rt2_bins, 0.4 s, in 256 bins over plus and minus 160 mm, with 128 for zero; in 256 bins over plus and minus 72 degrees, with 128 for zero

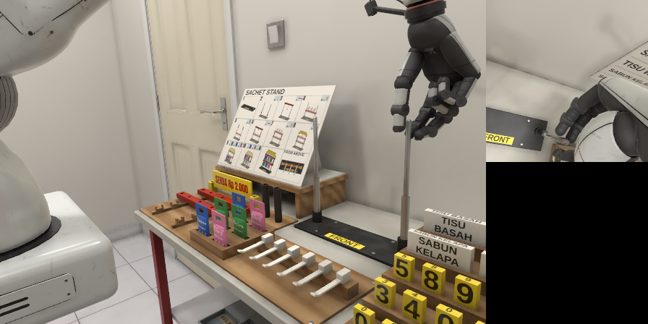R 747 -161 271, -41 14 -90, 85 -31 -43, 19, tips 22 46 177, 34 87 178, 9 86 178, -14 57 94, -30 56 84. Base. Camera 89 -515 376, 57 79 -22, 80 -60 -7

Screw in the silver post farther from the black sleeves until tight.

0 128 129 128 128 129 196 219 128 128 128 128 128 128 128 128 128 128 128 128 128 128 128 128 128 128
